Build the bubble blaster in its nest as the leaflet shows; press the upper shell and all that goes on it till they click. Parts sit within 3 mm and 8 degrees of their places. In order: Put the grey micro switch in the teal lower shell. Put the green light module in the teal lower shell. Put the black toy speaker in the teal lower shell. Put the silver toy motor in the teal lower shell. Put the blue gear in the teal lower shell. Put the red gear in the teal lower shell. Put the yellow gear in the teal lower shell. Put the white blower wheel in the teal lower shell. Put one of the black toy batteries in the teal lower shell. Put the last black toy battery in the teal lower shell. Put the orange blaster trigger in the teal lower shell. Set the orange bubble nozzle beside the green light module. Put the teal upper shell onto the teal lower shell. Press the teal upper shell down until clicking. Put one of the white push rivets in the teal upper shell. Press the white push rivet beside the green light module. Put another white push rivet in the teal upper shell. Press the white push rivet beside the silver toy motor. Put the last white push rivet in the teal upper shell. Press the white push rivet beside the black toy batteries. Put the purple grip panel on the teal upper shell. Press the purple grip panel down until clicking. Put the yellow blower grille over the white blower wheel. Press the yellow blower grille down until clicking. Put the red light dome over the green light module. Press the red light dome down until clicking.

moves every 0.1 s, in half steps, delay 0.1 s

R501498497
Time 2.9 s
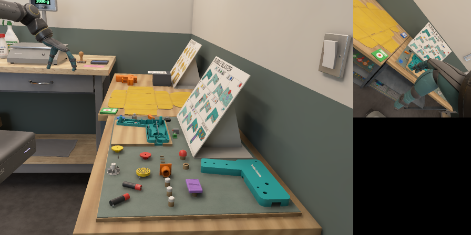C518 R393556568500600500600500497081t513490603i518589604m503590605e334506494

hold
Re515494494
hold
hold
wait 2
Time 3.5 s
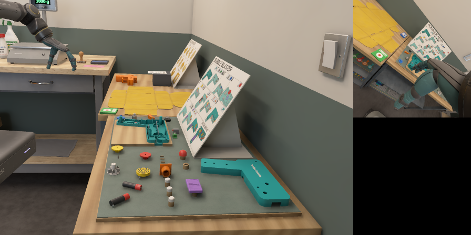C518 R393556568500600500600500497081t513490603i518589604m503590605e336505493

hold
B503503502
B512511509
B524523518
B534533525
B540539529
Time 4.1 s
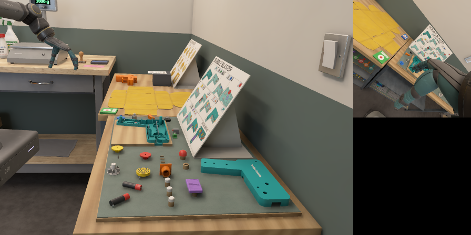C518 R395556573500600500600500499081t513490603i518589604m503590605e340505497

B542541531
B539538529
B532531524
B522521516
R498498494
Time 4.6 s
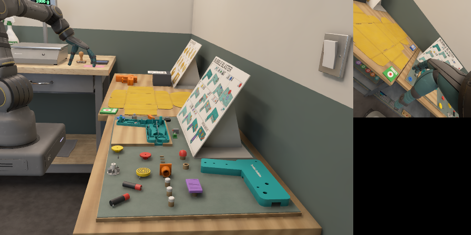C518 R405557598500600500600500509081t513490603i518589604m503590605e358505516

hold
hold
hold
hold
hold
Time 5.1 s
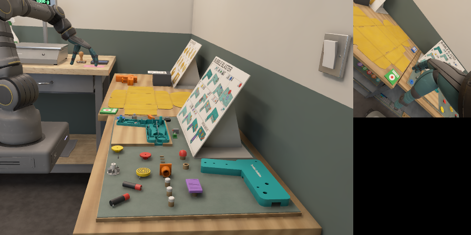C518 R406556600500600500599500510081t513490603i518589604m503590605e360505519

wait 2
Ri499500500m500494500
Ri497500500m500472495
Ri496500500m501453477
Ri496500500m502457464
Rm503477467
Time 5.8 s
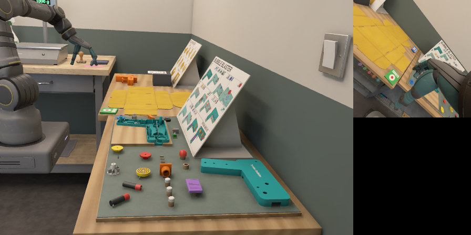C518 R406556600500600500599500510072t513490603i515589604m502560599e360505519

Rm501493481
Rm500498492
Rm500499495
hold
Re514496497
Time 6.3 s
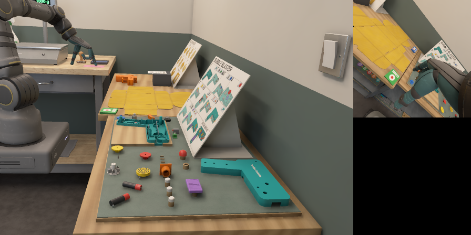C518 R406556600500600500599500510060t513489603i513588604m505536564e360505519

Re525492494
R504500493500502500500t500503501i500497501e532488490
R511504468500508500500t500509501i500491501e530486474
R519510437500516500500t500511501i500488501e512488460
R528518400500526500500t500512500i500490500e472500445
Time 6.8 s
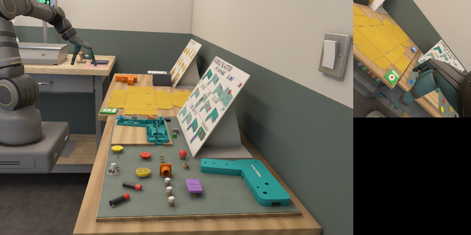C518 R406557599500600500600500509055t513493604i513584606m505536563e364504517

R537522371500534500500t500511500
R541524353500540500500t500512500i500494499
R543522345500542502500t500513500i500491499e426524434
R544524340500542502500t500511500i500490500e451520428
R546526340500542502500t500510500i500488500e478512421
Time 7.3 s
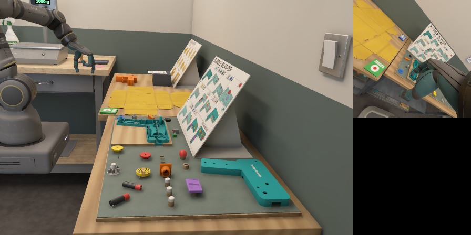C518 R413561577501600500599499489029t513511605i513569605m505536562e354505506

R550528341500544500500t500508500i500490500e498508420
R555530344500546500500t501514496i502483496m500500499e509506428
R570532352498548500500t499500500i500498500m500501500e508504457
R585534363498552500500t500506498i500493498e510498491
R606536380498554500500t503524490i504477489m500500498e529484532
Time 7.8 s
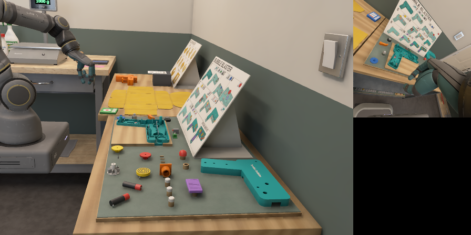C518 R422566548500600501592501461005t513526603i514551604m505536562e352507492

R624536403498556499500t500498501i499503501m500499500e560468559
R641536429498554499500m500500501e604460575
R654534455498554499500e643462575
R660534480500550498500
R665532500500548498500
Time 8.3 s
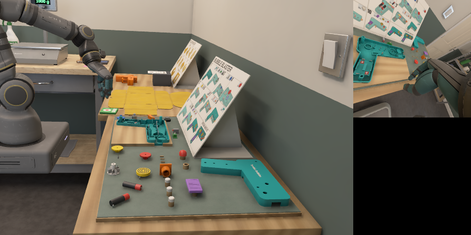C518 R445573531499600500573501432008t513525604i513554605m505537563e365502501

R666530514500544498500
R666530522500544498500
R665530526500542498500
R666530528501542498500
R666530530501542498500
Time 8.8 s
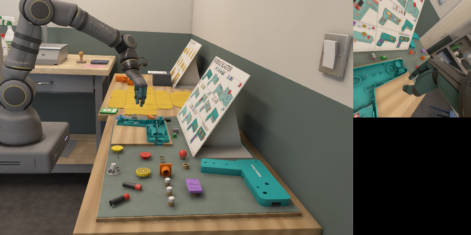C518 R475578533499600500549500413011t513523605i513555605m505537563e399505513

R660534530501540498500
R638548525501536498500
R610562520501528498500
R571568511501520498500
R538566505
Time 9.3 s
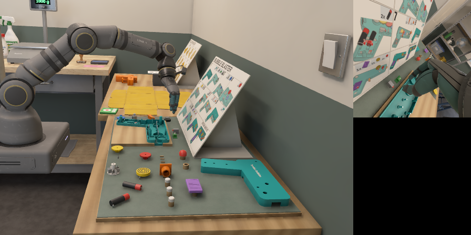C518 R504585539499600500526500404011t513523605i513555605m505537563e427527525

R516546500
R506526499
hold
hold
hold
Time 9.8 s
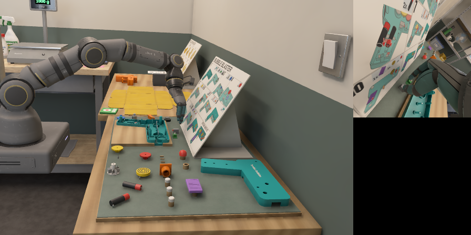C518 R509594540500600500522500402011t513523605i513555605m505537563e432536527

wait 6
R500498498
R499498496
hold
hold
hold
hold
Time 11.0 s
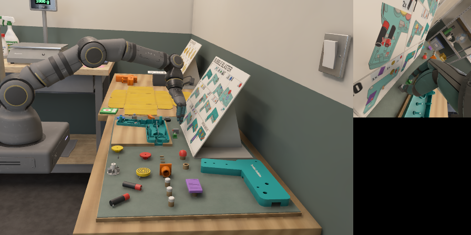C518 R508594539500600501522501402011t513523605i513555605m505537563e432535527

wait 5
R495514497500506500500
R491528496500512500500
R490540494
R495540495500508500500
R497534497
R500526498t500504500i500497500
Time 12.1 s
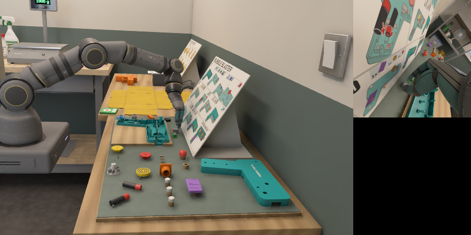C518 R507599539500600501517500401011t513523605i513555605m505537563e433537527

R500518500t500506500i501495500
Ri501495500
Rt500505500i501495500
Rt500505500i500495500
R500500498t500501500i500495500
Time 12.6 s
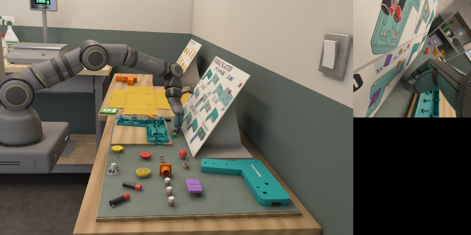C518 R507603539500600501516500401003t513528605i514550606m505537563e433538528

Rt500503499i500496499m500500499
Rt500508497i501493497m500500497
Rt501512495i502490495
Rm500500497
Rt501512496i502489496m500500497
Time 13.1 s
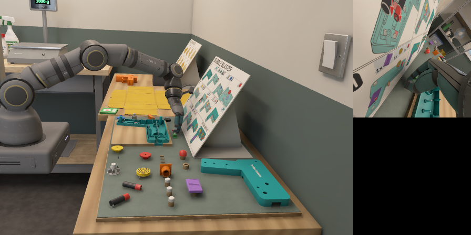C518 R507603539500600501516500401000t513530604i513548605m505537560e433538528

R500494498
R498474499500496500500t501511497m500500497
R494454500500488502500
R479450505505462505500
R464458511508434508500m500500498
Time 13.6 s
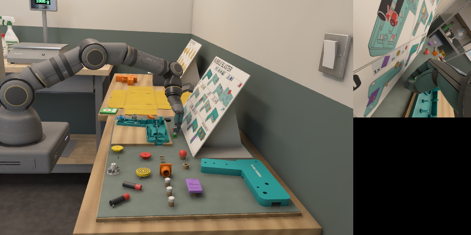C518 R507600539500600500518500402000t513530604i514548605m505537556e432536527

R449474517511410512500
R439484520510396516500
R435490521509390518500m500500498e431414441
R435492521507388519500e436430442
R436494523503388520500e443444446
